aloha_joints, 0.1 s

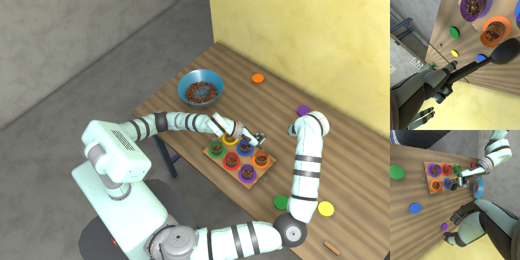R joints 81 53 -39 77 120 -106 -50, 616 -218 328, 61 -19 -77, -24 88 -41, 26, tips 13 20 104, 17 59 105, 4 59 105. L joints 60 19 -42 98 48 -65 -60, 578 -86 237, 96 -17 -21, 25 88 41, 0, tips 55 -81 66, 19 -34 51, 4 -35 46. Torso joints 266. Base. Camera 58 -500 1292, 26 49 -83, 76 -64 -13
[1.055, 0.328, -0.733, 1.707, 0.846, -1.126, -1.042, 0.00, 0.055, -0.081, 0.066, 0.019, -0.034, 0.051, 0.004, -0.035, 0.046, 1.419, 0.932, -0.678, 1.349, 2.090, -1.843, -0.866, 0.33, 0.013, 0.020, 0.104, 0.017, 0.059, 0.105, 0.004, 0.059, 0.105, 0.266, 0.000, 0.000, 0.000]

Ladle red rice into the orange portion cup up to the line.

[0.954, 0.466, -0.630, 1.816, 0.870, -1.124, -1.003, 0.00, 0.054, -0.080, 0.067, 0.020, -0.036, 0.048, 0.004, -0.039, 0.044, 1.417, 0.934, -0.677, 1.350, 2.090, -1.842, -0.867, 0.32, 0.012, 0.020, 0.105, 0.017, 0.059, 0.105, 0.004, 0.059, 0.105, 0.266, 0.000, 0.000, 0.000]
